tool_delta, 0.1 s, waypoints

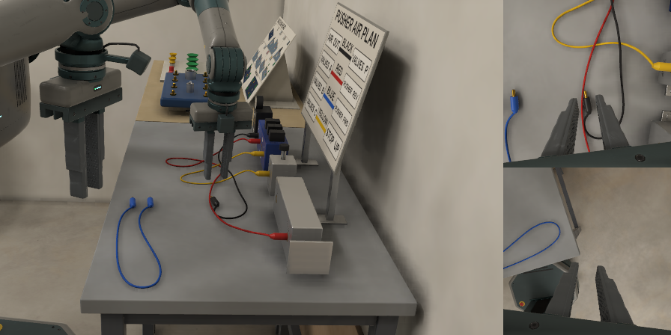R -219 376 806, 0 100 0, -35 0 -93, 28. L -43 529 1242, -4 99 12, 95 0 32, 28. Base. Camera 604, 3 38 92, 100 -7 0

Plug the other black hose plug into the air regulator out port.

R500498499 L494496498500499498500 B500500500
